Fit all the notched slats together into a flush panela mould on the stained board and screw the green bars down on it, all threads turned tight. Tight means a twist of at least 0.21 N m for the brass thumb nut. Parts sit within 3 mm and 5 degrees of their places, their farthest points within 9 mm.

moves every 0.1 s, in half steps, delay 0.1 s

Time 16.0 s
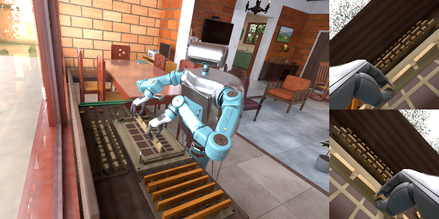C523 R474625503492600498412492454005t515536624i524556626m507556625e473599581 L503626449492600499588508547005t515464624i524443626m507443625e569598403

R502510499502500499500 L500510497
R502520499 L500520497500502497500
R502524499502500499500 L500524497
R500520500t502513496i499492497m499494498e501502504 L500522500
R500518500 L500520500
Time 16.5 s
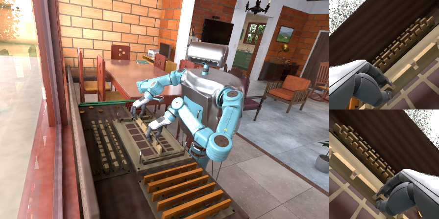C523 R474628503493600499412493454005t515536624i524556626m507556625e474601581 L503630449493600499588506546005t515464624i524443626m507443625e570600403

R500516500 L500518500
R500514497 L500512497
R502510496 L502508496
R502510496 L502508496
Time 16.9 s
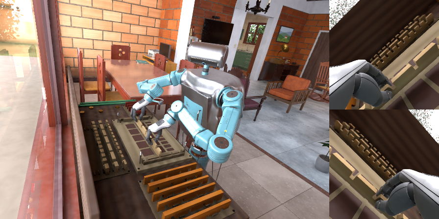C523 R474632503493600499412493454005t516536624i524556626m506556625e474602582 L503633449493600499588506546005t515464624i524443626m507443625e571601403

R500512500499500498500 L500510500
R500516500 L500514500499500498500
R500518500496500498500 L500514500
R501516502 L501512502497500500500
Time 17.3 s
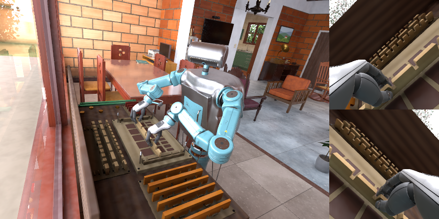C523 R474635503494600499412494454005t515536624i524556626m506556625e475603582 L503635448494600499588506546005t515464624i524443626m507443625e572602403

R501512502 L500512500
R500508500 L500508500499500498500
hold
hold
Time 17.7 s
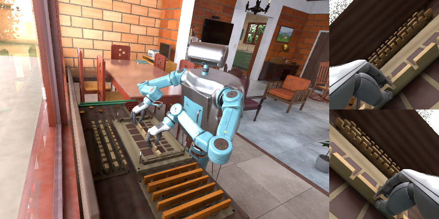C523 R474637503494600497412493454005t515536624i524556626m506556625e476604584 L503637449494600497588507546005t515464624i524443626m507443625e572603403

Rt502510497i499494498m500496498 L500500500t501491497i499505498m499504499
R500500500t501503499i500498499m500499499 Lt500497499i500502499m500501499
R500498500t500499500i500501500m500501500 L500498500t500501500i500499500m500499500
R502494499t500499500i500501500m500501500 L500494500t500501500i500499500
R502480499t500498500i499502500m500502500 L500480500t500502500i500498500m500498500
R496464498t500498500i500502500m500502500 L498464497t500502500i500498500m500498500
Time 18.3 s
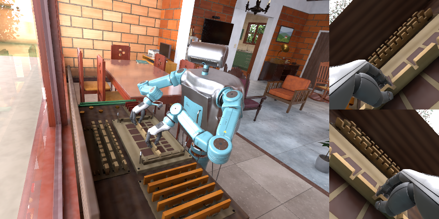C523 R475637503494600497412494454008t516534624i525558626m507558626e475604584 L503637449495600497588506546009t515465624i524442626m507442625e571603403

R479452488t500494500i500507500m500506500 L480452490t500506500i500493500m500494500
R458452477500500497500t500494500i500507500m500507500 L457450479e475466496
R432464466t500496500m500505500 L434462464500500497500
R416476458502500499500e487470475 L417476455m500498500
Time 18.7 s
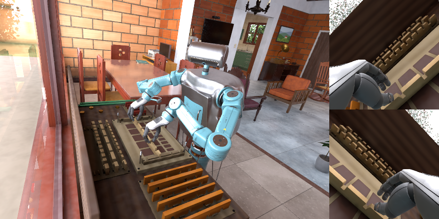C523 R470628500495600498411494454019t515530624i525563626m507563626e473600581 L499628446495600497588506546018t515470624i524436626m507437625e568598403

R410486452502498499500e487474470 L409488451503500498500
R407492449500498497500e491480464 L406492450
R406498450500500497500e493484458 L407498452502500499500
R404500451 L407502452
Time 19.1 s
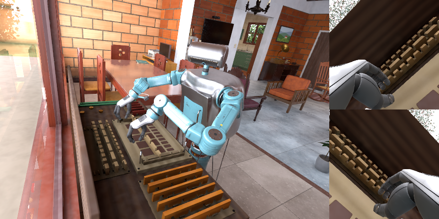C523 R452624491497600499412497453022t515528624i524566626m507565626e471595574 L480624436497600499589503546022t515471624i524435626m507435625e560594405

R407506452500500500500 L406506450499500498500
R407512452500500497500 L406510450499500498500
R414518454 L414518454502500499500
R423522460500500500500 L423524460
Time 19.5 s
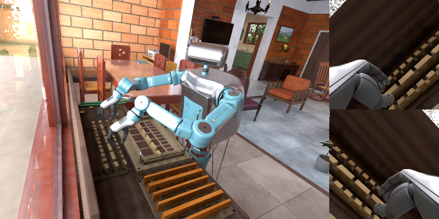C523 R432625481500600500412500453022t515528624i524566626m507565626e470591562 L460625426500600499589501546022t515472624i524435626m507435625e550591412

R447526472 L446526470
R468526484 L468526484498500501500
R485518494 L487516492
L496508498
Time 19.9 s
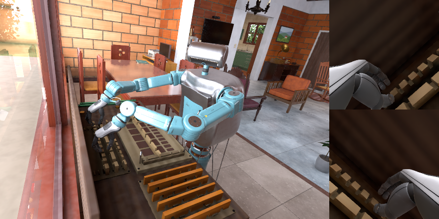C523 R420630474501600500412501453022t515528624i524566626m507565626e472590552 L448630420500600501589499546022t515472624i524435626m507435625e542590420

hold
hold
hold
R500502500 L500504500
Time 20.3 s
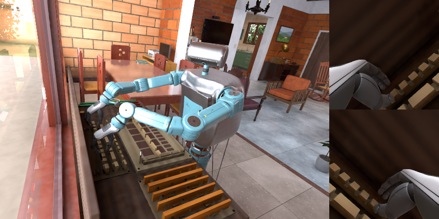C523 R419631474500600500412500453022t515528624i524566626m507565626e472590551 L448631420500600500589500546022t515472624i524435626m507435625e542590420

R500512500 L500512500
R500526500 L500524500
R499536498 L500534500e501508502
R500538500t500504500i499495500m500497500 L500538500t500498501i500504500m500502501
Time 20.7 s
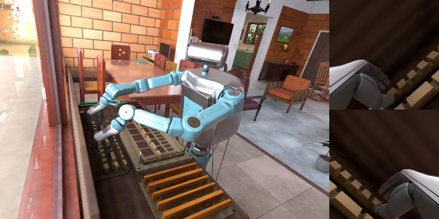C523 R419635474500600500412500453022t515528624i524566626m507565626e473592551 L448635420500600500589500546022t515472624i524435626m507435625e542591421

R500532500t500506500i499493500m500494500 L500532500t500495501i500506500m500504501
R500526500i500493499 L500526503t500495500i500506500m500505500
R500514500t500505500i500492499m500494500 L500514500t500493500i500506500m500506500
R500506500t500501499i500497499m500499499 Lt500498500i500501500m500506500
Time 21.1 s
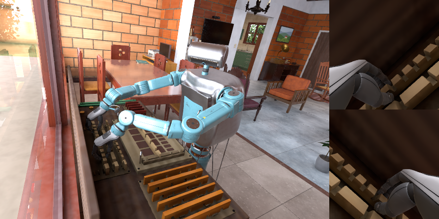C523 R419641474500600500412500453013t515532625i524560626m507560626e474595551 L448641420500600500589500546014t515468625i524439626m507439626e542593421

Rt500507498i499496499m500498499 Lt500496499i499503499m500501499
Rt501512496i498495498m499496497 Lt501491497i499505498m499503498
Rt501515495i498493497m499494497 Lt501486495i499507497m499505497
R500498500t501514496 L500498500t501485495i499508497m499506497
R500484500 L500484500
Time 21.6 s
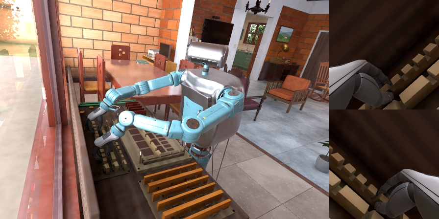C523 R419641474500600500412500453011t515533624i523559626m506559625e474595551 L448641420500600500589500546012t515467625i524440626m506440625e542594421

R500464500e491478504 L500464500
R501442502500498500500 L503444500
R509432506 L508430504
R529428516 L529426516
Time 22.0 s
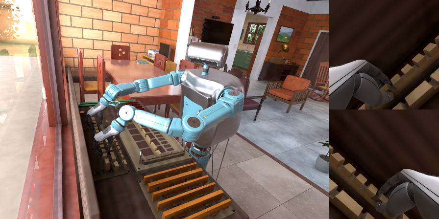C523 R420633474500600500412500453011t515533624i523559625m506559625e472591552 L448633420500600500589500546011t515467624i525441625m506440625e542591420

R551428529 L553430528
R571440539502500499500 L573444538e539490456
R582456544 L582458544502500499500e543494458
R587470547 L587472547e543500463
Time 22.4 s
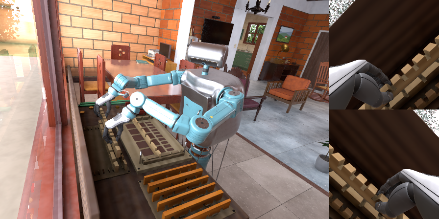C523 R431619480500600500412500453011t515533624i523559625m506559625e470588560 L460619426499600500589501546011t515467624i525441625m506440625e548588413

R591478549502500499500 L590480548
R591484549e499502543 L593488548503498498500
R591490549503500498500e500500537 L593492548
R593498551e501506532 L591498549
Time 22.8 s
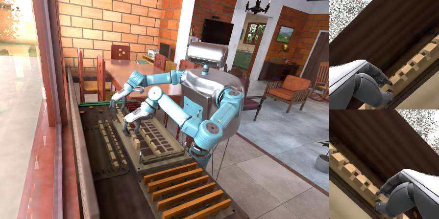C523 R450614490499600500412500452011t515533624i523559625m506559625e469589571 L479615436499600501588500547011t515467624i525441625m506440625e557589406

R591504549e502510526 L591506549
R585510547502500499500e502500523 L586512546502500499500
R575516541e498480524 L577518540
R554522530e497474520 L556524528
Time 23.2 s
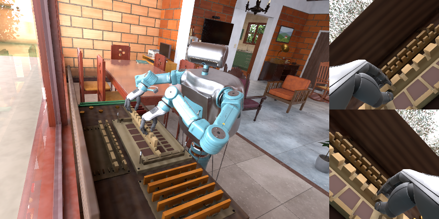C523 R469615500499600501412500452011t515533624i523559625m506559625e469590577 L498616446499600502588500547011t515467624i525441625m506440625e563591403

R531524519503502498500e498488511 L532526516
R514516509 L513516508
R504508502502500499500 L504508502
R500502500 L502502499502500499500
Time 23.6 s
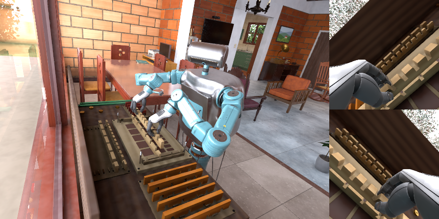C523 R475619504500600502412501453011t515533624i523559625m506559625e469587580 L504620450499600502588500547011t515467624i525441625m506440625e565594402

hold
hold
B499500500
B491500500
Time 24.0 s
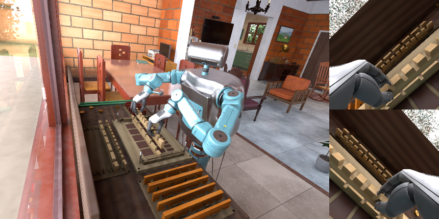C523 R475619504500600503412501453011t515533624i523559625m506559625e469587580 L504620450500600502588499547011t515467624i525441625m506440625e566594402

L500500500 B476500500
B461500499
B452500499
B452500500
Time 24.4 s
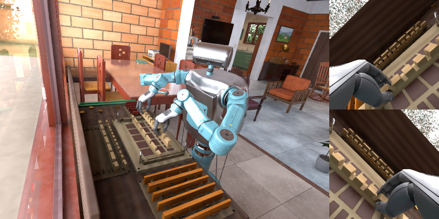C523 R486619510500600503412501453011t515533624i523559625m506559625e477587585 L514620455500600503588499547011t515467624i525441625m506440625e574594407

B459501500
B472501500
B488500500
hold
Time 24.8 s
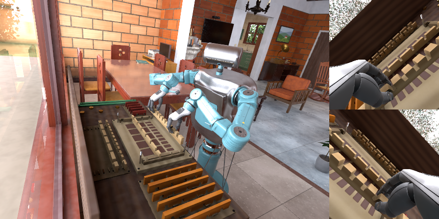C523 R501619517500600502412501453011t515533624i523559625m506559625e493587593 L529620463499600502588500547011t515467624i525441625m506440625e590594415

hold
hold
hold
hold
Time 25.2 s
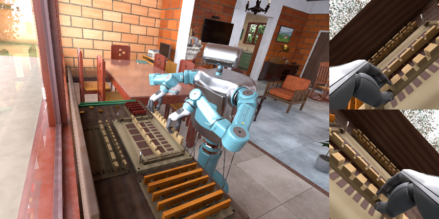C523 R500619517500600503412501453011t515533624i523559625m506559625e493587593 L528620463500600502588499547011t515467624i525441625m506440625e590594415

hold
R503512500 L503512500
R504526502 L505526504
R505536504 L507538502
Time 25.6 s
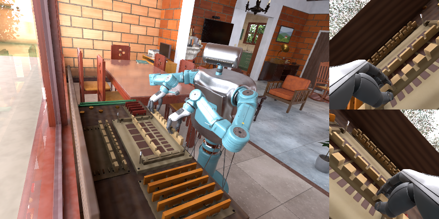C523 R500621517500600503412501453011t515533624i523559625m506559625e494588593 L529622463500600502588499547011t515467624i525441625m506440625e590595415

R507540502500500503500 L507540502500500503500
R506534501 L506536501
R503528500t500514496m500495499 L503530500
R500522503 L500524500
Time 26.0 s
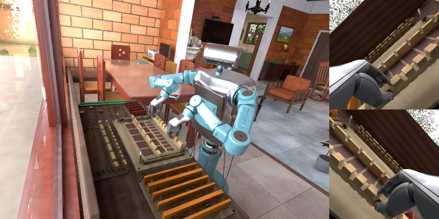C523 R501628517499600502412500453011t515533624i523559625m506559625e495592594 L530630463498600502588500547011t515467624i525441625m506440625e593599415

R498520501 L500518500
R502514499 L500512497t500487496
R502508496 L502508496
R502510499 L502508496
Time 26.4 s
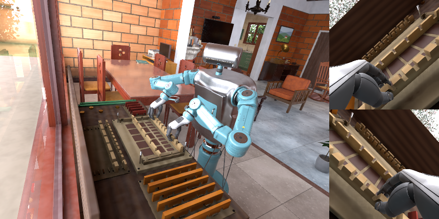C523 R501632517499600502412500453011t515533624i523559625m506559626e496594595 L530633463498600502588500547011t515467624i525441625m506440625e595601416

R500514500499500498500 L500510500499500498500
R498516501 L500512500
R498516501497500500500 L500514500497500500500
R500516503 L500512500497500500500
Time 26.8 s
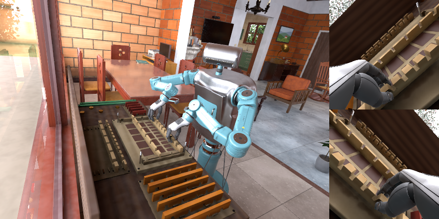C523 R501635517499600502412500453011t515533624i523559625m506559626e496596595 L530636463499600502588500547011t515467624i525441625m506440625e595602416

R500514503499500498500 L501510502
R500508500 L500506500
hold
R500502500
hold
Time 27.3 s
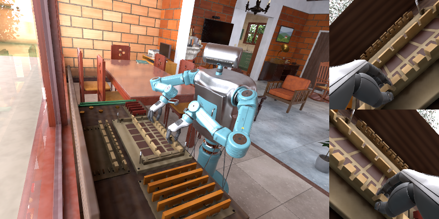C523 R501637517500600501412500453011t515533624i523559625m506559626e497597597 L530637463499600501588500547011t515467624i525441625m506440625e595603416

Rt500510497i499494499m500496498 Lt500490497i498506498m500504498
Rt500503499i500498499m500499499 Lt500497499i499502499m500501499
R500500500t500499500i500501500m500501500 L500498500t500501500i500499500m500499500
R500498500t500499500m500501500 Lt500501500i501499500m500499500
R500494500t500498500i500502500m500502500 L500494500t500502500i500498500m500498500
R500478500t500498500i500503500m500503500 L500476500t500502500i500498500m500498500
R495460496t500496500i500504500m500504500e489474496 L496460498t500504500i500496500m500496500
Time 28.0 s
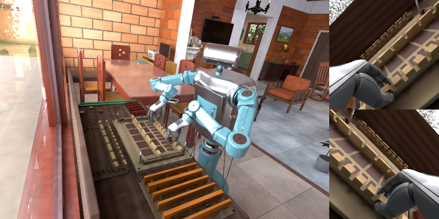C523 R501637517500600501412501453015t515531625i524561626m507561626e497597597 L530637463500600500588500547015t515469625i525439626m506438625e595603416

R471452484t500498500m500504500 L472452486t500503500i500496500m500497500e479468495
R443454470 L443454470
R418466456 L418466456
R406478450 L406480450
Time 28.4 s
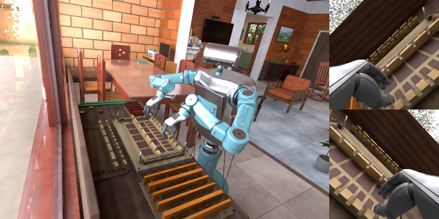C523 R493627513500600501412501453022t515528625i524565626m507566626e495591594 L522627459500600500588500547023t515472625i524434625m506435625e591597416

R401488447 L401488447t500499500i499500500
R400494445498500501500e494486462 L400494445e462480516
R400500445e497486455 L400498445498500501500
R400502445e499488448 L400502445
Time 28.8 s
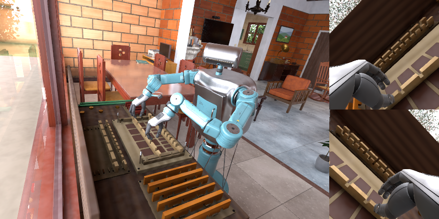C523 R475624503501600501412501453022t515528625i524565626m507566626e493588587 L503624449500600501588499547022t515472625i524434625m506435625e583593419

R399506448e503490440 L399506448
R399510448497500502500e506490434 L401512447
R405516449 L405516449
R413522453 L413522453
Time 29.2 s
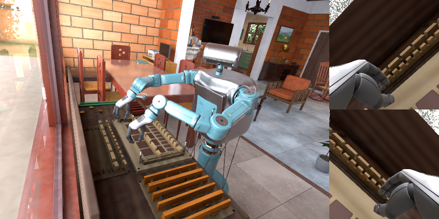C523 R451626490501600500412501453022t515528625i524565626m507566626e494585574 L480626436501600501588499547022t515472625i523434625m506435625e572589426

R437528465 L437528465
R463528480 L462528479
R484518492 L483518490
hold
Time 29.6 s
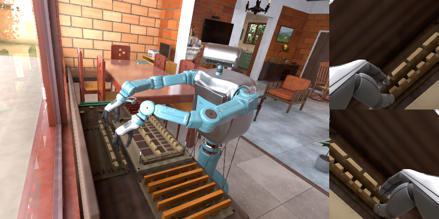C523 R439631484501600500412501453022t515528625i524565626m507566626e497584560 L468631430500600501588499547022t515471625i523434625m506435625e563587437

hold
hold
hold
hold
B505500500
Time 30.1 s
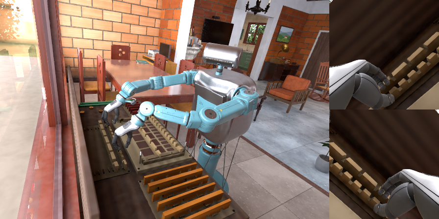C523 R439631484500600500412500453022t515528625i524565626m507566626e497585559 L468631430500600500588500547022t515471625i523434625m506435625e562587437

B516500500
B528500500
L496506498 B532500500
B524500499
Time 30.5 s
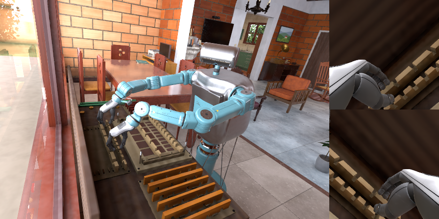C523 R434631481500600500412500453022t515528625i524565626m507566626e492585556 L462631427500600500588500547022t515471625i523434625m506435625e557587434

hold
R504494502
hold
hold
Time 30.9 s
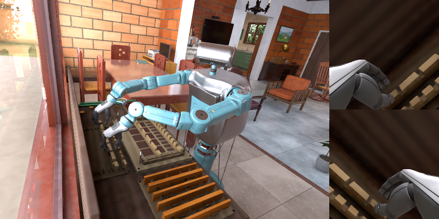C523 R428631479500600500412500453022t515528625i524565626m507566626e486585553 L457631424500600500588500547022t515471625i523434625m506435625e551587431

hold
hold
hold
hold
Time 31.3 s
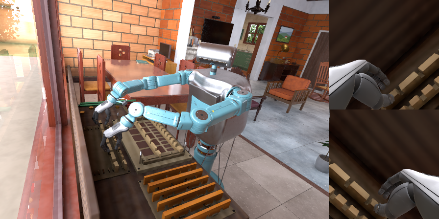C523 R428631479500600500412500453022t515528625i524565626m507566626e487585553 L457631424500600500588500547022t515471625i523434625m506435625e551587432

R500512500 L500512500
R500526500 L500524500
R500536500 L498536501
R497538500t500504500i500496500m500497500 L498538501t500496500i500503500m500502500
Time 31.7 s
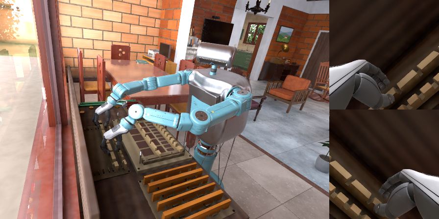C523 R428635479500600500412500453022t515528625i524565626m507566626e487586553 L457635424500600500588500547022t515471625i523434625m506435625e551588432

R498534501t500506500i500494500m500494500 L500534500t500494500i500505500m500504500
R500526500t500506500i500494500 L500526500t500494500i500505500m500504500
R500514500t500501500i500494500m500494500 L500514500t500494500i500505500m500504500
Ri500499500m500494500 Lt500500499m500505500
